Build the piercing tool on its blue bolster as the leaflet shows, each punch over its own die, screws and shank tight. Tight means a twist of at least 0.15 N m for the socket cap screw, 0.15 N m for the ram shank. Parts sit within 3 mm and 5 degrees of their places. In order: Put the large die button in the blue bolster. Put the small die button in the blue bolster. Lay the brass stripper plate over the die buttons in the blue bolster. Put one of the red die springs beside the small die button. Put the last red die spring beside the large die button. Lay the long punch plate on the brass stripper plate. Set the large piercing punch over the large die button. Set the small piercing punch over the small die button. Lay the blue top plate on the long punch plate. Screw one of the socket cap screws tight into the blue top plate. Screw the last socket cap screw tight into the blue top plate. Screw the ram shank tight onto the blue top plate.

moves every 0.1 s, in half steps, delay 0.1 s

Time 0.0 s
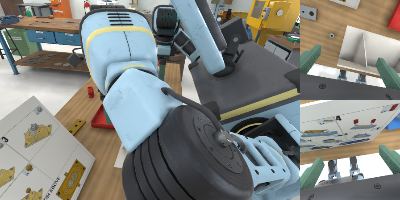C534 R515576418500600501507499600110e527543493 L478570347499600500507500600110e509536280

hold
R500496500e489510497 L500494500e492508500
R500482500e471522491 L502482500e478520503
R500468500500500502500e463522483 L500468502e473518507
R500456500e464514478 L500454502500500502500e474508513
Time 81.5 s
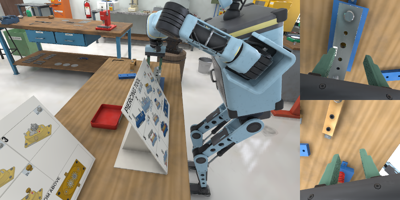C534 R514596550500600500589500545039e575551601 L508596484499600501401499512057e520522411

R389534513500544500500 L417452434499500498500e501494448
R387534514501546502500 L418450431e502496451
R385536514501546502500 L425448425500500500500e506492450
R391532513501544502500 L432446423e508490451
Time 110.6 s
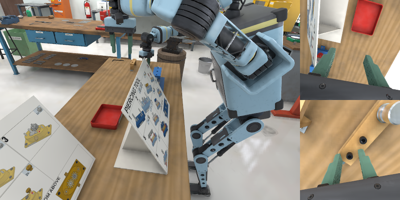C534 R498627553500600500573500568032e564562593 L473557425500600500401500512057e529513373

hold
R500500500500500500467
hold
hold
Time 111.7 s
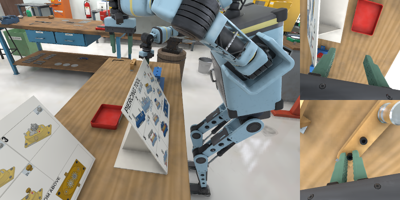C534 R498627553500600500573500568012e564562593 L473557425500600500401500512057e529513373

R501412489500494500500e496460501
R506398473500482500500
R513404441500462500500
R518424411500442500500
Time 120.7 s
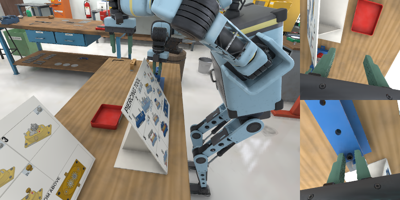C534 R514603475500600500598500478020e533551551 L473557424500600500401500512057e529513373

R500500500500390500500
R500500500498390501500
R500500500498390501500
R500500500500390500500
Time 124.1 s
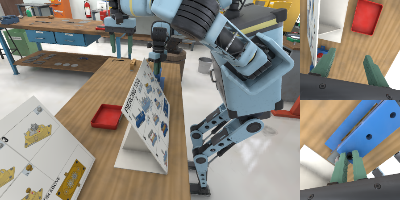C534 R514603475500600500572500569012e533552552 L473557424500600500401500512057e529513373

R501500502500610500500
R501500502502610499500
R501500502501610498500
R501500502499610498500e501494502
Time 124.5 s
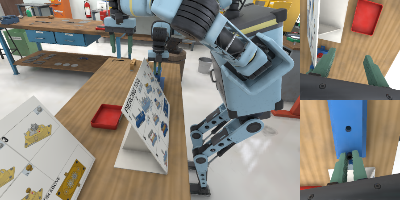C534 R514603475500600500600500494012e533552551 L473557424500600500401500512057e529513373

R501500502500610500500
R501500502500612500500
R503500501500610500500
R503500501501610497500
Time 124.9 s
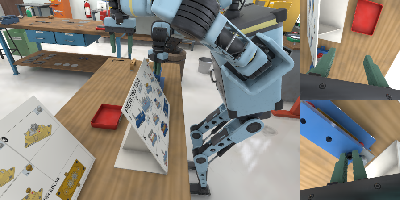C534 R514603475500600500554500416012e533551552 L473557424500600500401500512057e529513373

R503500501501610497500
R503500501499610498500
R503500501500610500500e501492502
R503500501500612500500
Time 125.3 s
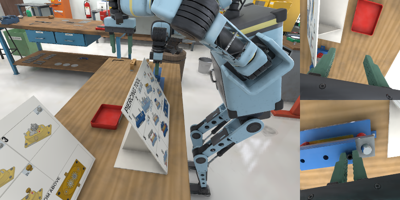C534 R514603475500600500485500401012e533551552 L473557424500600500401500512057e529513373

R502500499499610498500
R502500499499610498500
R502500499499608498500
R502500499499602498500
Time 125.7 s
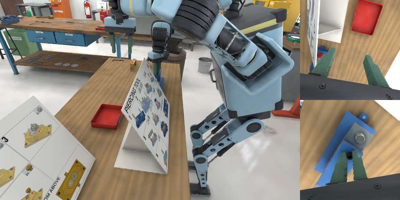C534 R514603475500600500411500455012e533550552 L473556425500600500401500512057e529514373

R502500499499564498500
hold
R502500499500504500500
hold
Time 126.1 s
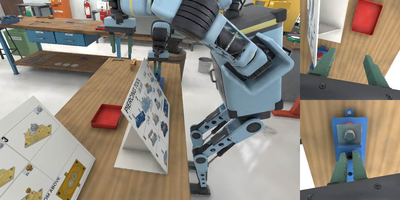C534 R514603475500600500400500491012e533550552 L473557424500600500401500512057e529514373

hold
R502500499499498498510
R502500499499498498508
R500500500500500500500
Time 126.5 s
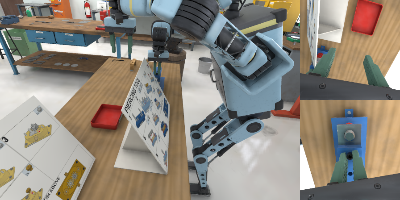C534 R514603475500600500400500492012e533550552 L473557424500600500401500512057e529514373

hold
R500500500500492500500e501492497
R500500500500454500500
R500500500500412500500
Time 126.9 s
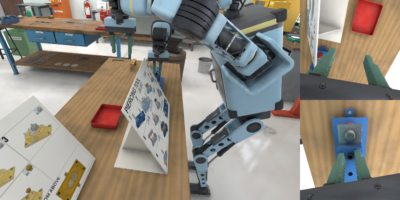C534 R514603475500600500401500489020e533549552 L473556424500600500401500512057e529513373

R500502500500394500500
R500500500501392502500
R500500500501390502500
R500500500500390500500
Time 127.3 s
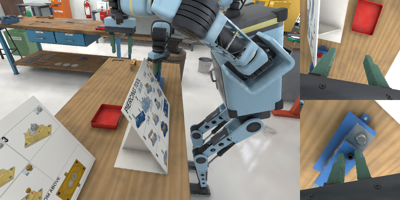C534 R514603475500600500433500425020e533550552 L473557424500600500401500512057e529513373

R500500500500390500500
R500500500500390500500
R500500500501390502500
R498500501499390503500
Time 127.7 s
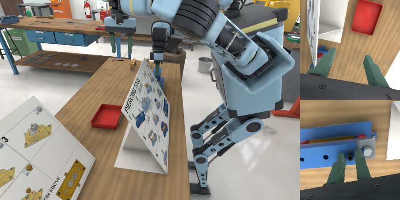C534 R515603475501600500510500401020e533551551 L473557424500600500401500512057e529513373

R500500500500390500500
R500500500500390500500e500496500
R500500500500390500500
R500498500500390500500
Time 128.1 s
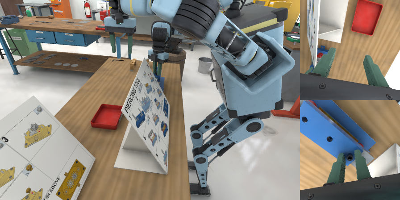C534 R514603475500600500586500449020e533551552 L473557424500600500401500512057e529513373

R500500500500388500500
R500500500500390500500
R500500500500392500500
R500500500500390500500
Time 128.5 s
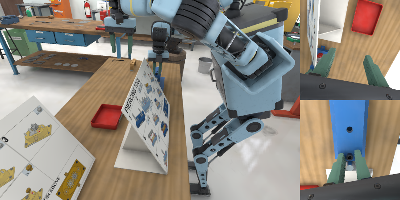C534 R514603475500600500595500530020e533552551 L473557424500600500401500512057e529513373

R500500500500390500500
R500500500500388500500
R500500500500390500500
R500500500500390500500
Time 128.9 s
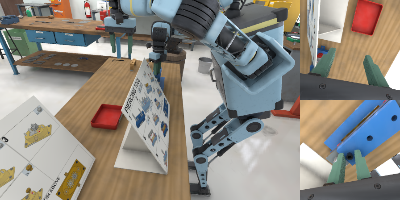C534 R514603475500600500551500586020e533552551 L473556424500600500401500512057e529513373

R500500500500390500500e501494502
R500500500500388500500
R500500500500388500500
R500502500500390500500
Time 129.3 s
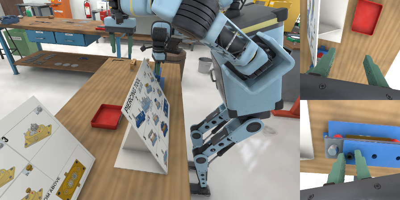C534 R515603475500600500471500596020e533552551 L473556424500600500401500512057e529513373

R498500501500392500500
R500500500500398500500
R500500500500436500500
hold
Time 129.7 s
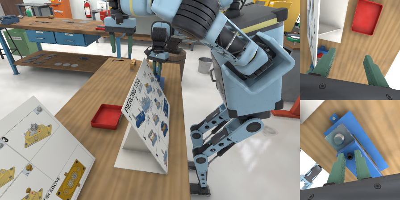C534 R514603475501600500410500544020e533553551 L473557424500600500401500512057e529513373

hold
R500500500500500500480
hold
hold
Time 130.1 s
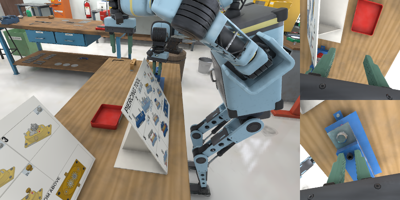C534 R514603475501600500406500535013e533553551 L473557424500600500401500512057e529513373

hold
hold
hold
R500500500500544500500
R500500500500586500500
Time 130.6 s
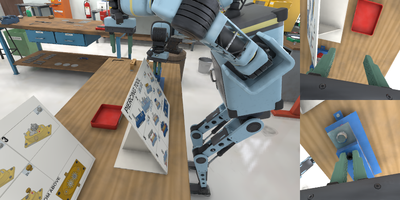C534 R514603475500600500412500547012e533553551 L473556424500600500401500512057e529513373

R500500500500600500500
R500500500500604500500e499494503
R500500500500604500500
R500500500500602500500
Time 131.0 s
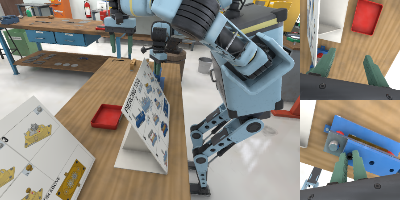C534 R514603475500600500470500595012e533552551 L473557424500600500401500512057e529514373

R500500500500602500500
R500500500500604500500
R500500500500602500500
R501500502500604500500
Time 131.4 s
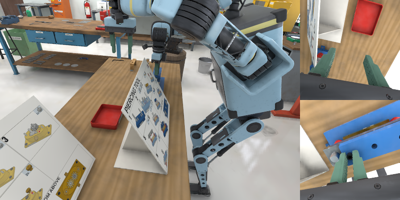C534 R514603475500600500545500589012e533552551 L473556424500600500401500512057e529514373

R501500502500602500500e501492502
R501500502500602500500
R501500502499604498500
R501500502499604498500
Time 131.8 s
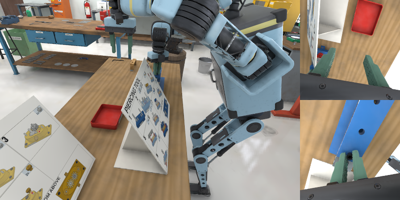C534 R514603475500600500592500540012e533551552 L473557424500600500401500512057e529514373

R501500502500602500500
R501500502502602499500
R501500502502602499500
R501500502500604500500
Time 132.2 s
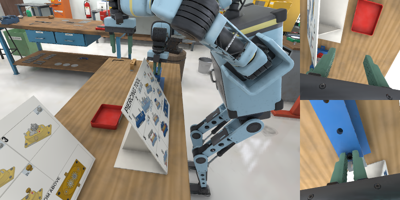C534 R514603475500600500594500465012e533552552 L473557424500600500401500512057e529514373

R501500502500602500500e501492502
R501500502499602498500
R501500502499602498500
R501500502500602500500
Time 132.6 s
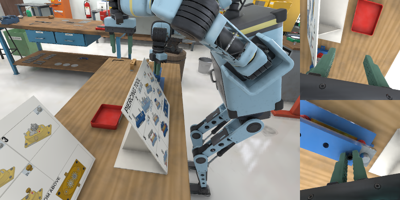C534 R514603475500600499542499409012e533551552 L473557424500600500401500512057e529514373

R500500500502604499500
R500500500501604497500
R501500502500602500500
R501500502500602500500e503492501
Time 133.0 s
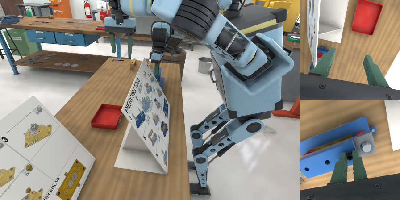C534 R514603475500600500466500406012e533551552 L473556424500600500401500512057e529514373

R501500502500602500500
R501500502499604498500
R501500502499602498500
R501500502501596497500
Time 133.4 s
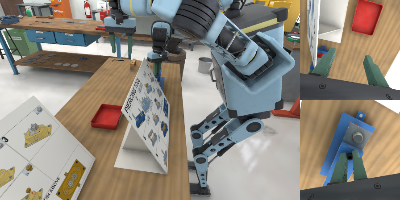C534 R514603475500600499409500458012e533550552 L473557424500600500401500512057e529513373

R501500502502560499500
hold
hold
hold
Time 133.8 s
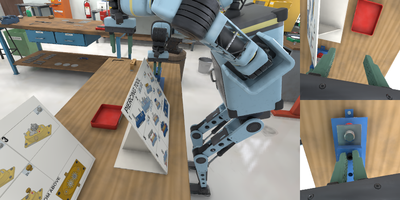C534 R514603475500600500400500492012e533550552 L473557424500600500401500512057e529513373

R501500502500500500510
R501500502500500500508
hold
hold
R499500498500474500500
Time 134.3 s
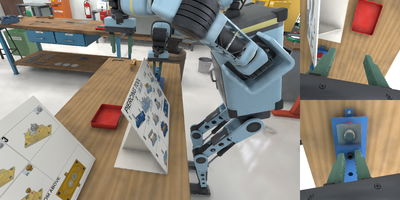C534 R514603475500600500400500493020e533550552 L473556425500600500401500512057e529513373

R499500498500430500500
R500500500500400500500
R500500500500390500500
R500500500501390502500e500496500
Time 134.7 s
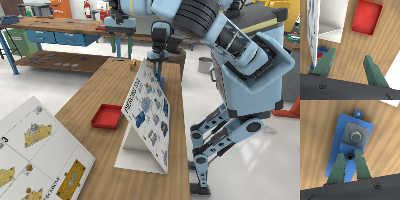C534 R514603475500600500413500450020e533551552 L473557424500600500401500512057e529513373

R500500500501390502500
R500500500500390500500
R500500500500390500500
R500500500500390500500
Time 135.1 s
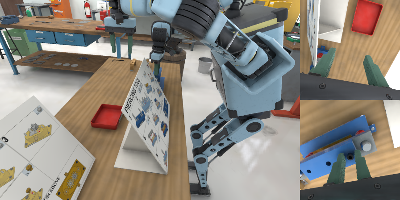C534 R514603475500600500488500401020e533551551 L473557424500600500401500512057e529513373

R500500500500388500500
R500500500500390500500
R500500500498390501500
R500500500498390501500
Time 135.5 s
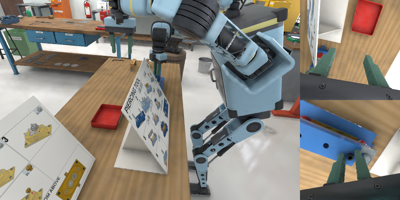C534 R514603475501600500558500419020e533552551 L473556424500600500401500512057e529513373

R500500500501390502500
R500500500501390502500e500494500
R500500500500390500500
R500500500500390500500
